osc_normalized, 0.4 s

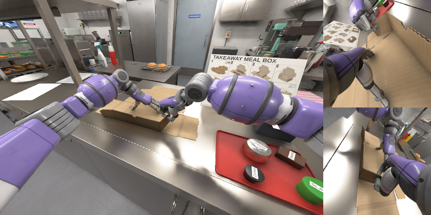R 553 75 943, 3 3 -100, 55 83 4, 0, tips 17 37 106, 19 51 108, 6 45 63, -10 43 56. L 640 208 899, 18 -2 -98, -3 100 -2, 96, tips 15 32 111, 21 -124 113, 4 -124 114, -13 -125 110. Base. Head 13 36. Camera 187 18 1271, 80 18 -58, 22 -98 0

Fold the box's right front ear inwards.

[0.014, 0.154, -0.003, -0.003, 0.003, 0.437, 0.99, 0.000, 0.000, 0.000, 0.000, 0.000, 0.000, 0.000, 0.000, 0.000, 0.000, 0.000, 0.000, 0.000, 0.000, 0.000, 0.000, 0.000, 0.000, -1.00, 0.000, 0.000, 0.000, 0.000, 0.000, 0.000, -0.002, 0.001, -0.009, 0.000, 0.000, 0.000, 0.000, 0.000, 0.000, 0.000, 0.000]
